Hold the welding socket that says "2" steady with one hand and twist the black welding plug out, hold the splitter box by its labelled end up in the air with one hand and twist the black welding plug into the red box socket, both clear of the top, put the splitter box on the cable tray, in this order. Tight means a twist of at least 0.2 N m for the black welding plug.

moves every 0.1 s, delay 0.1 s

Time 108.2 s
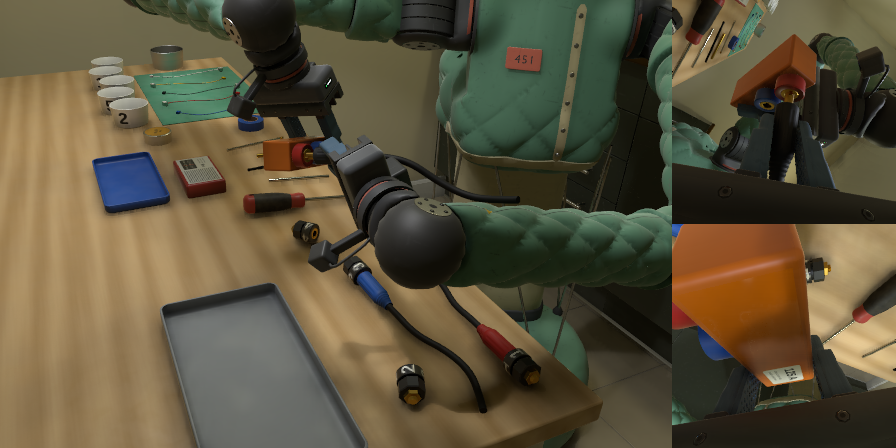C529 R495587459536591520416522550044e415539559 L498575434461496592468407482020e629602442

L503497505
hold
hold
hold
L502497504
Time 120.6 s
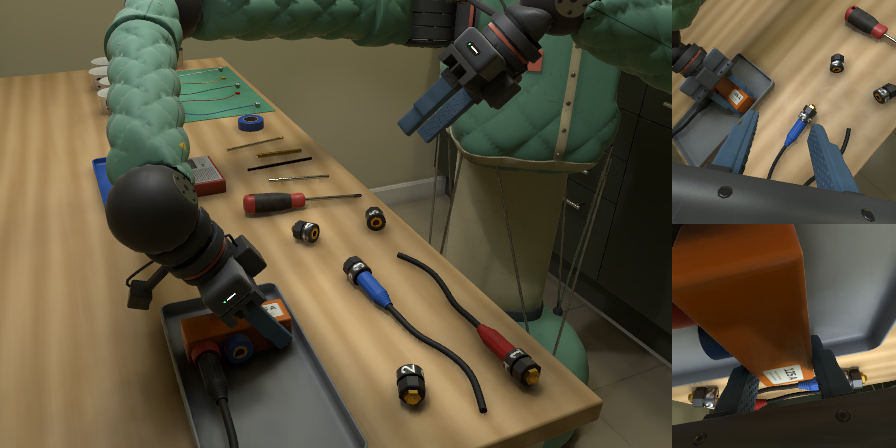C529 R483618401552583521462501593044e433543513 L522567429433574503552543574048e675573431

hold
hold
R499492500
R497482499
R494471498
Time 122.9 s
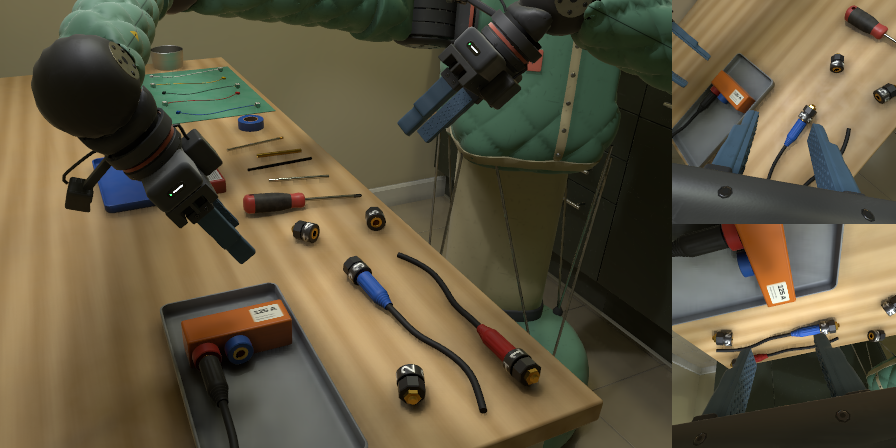C529 R473586397552583521462501592056e435532514 L522567429433574503552544574048e675573431

done
